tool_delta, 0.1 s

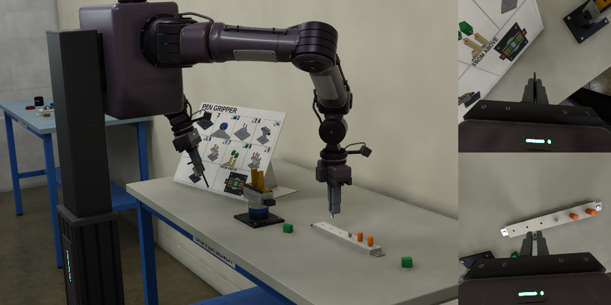R 248 544 1701, 0 100 0, 29 0 -96, 8. L -115 511 2060, 33 94 -8, -22 -1 -98, 5. Base. Camera 621, -1 22 98, 100 5 0

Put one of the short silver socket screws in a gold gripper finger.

R480474479500500526492 L500500500500500500496 B500500500
